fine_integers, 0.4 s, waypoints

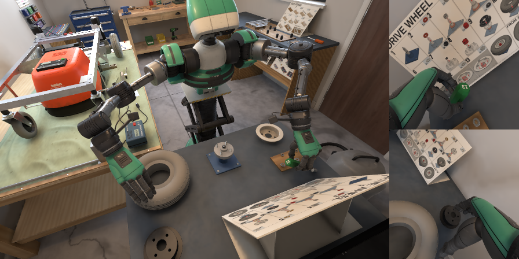R 600 -459 190, 0 0 -100, 89 46 0, 96, tips 15 -10 124, 21 99 126, 4 104 126, -12 104 122, -28 102 103. L 678 84 106, 0 -1 -100, -100 8 0, 25, tips 16 -24 125, 24 -65 126, 6 -65 125, -10 -41 60, -22 -40 55. Base. Camera 950 -368 690, -70 19 -69, 33 94 -7
59964,-45939,18995,-16241,-26856,20,9590,1482,-960,12380,2052,9902,12625,414,10357,12555,-1244,10385,12202,-2808,10236,10340,67800,8434,10626,21246,-23057,129,2522,1576,-2440,12455,2359,-6454,12571,617,-6468,12542,-981,-4106,6005,-2159,-3993,5454,0,0,0

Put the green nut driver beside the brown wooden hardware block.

59895,-45969,19047,-16246,-26860,8,9600,1526,-1012,12341,2068,10331,12466,418,10375,12553,-1241,10403,12198,-2803,10247,10339,67539,5764,4617,21251,-23063,174,1016,1680,-3104,12293,2285,-5986,12420,620,-6297,12508,-993,-4107,6000,-2133,-3976,5486,-6,1,0
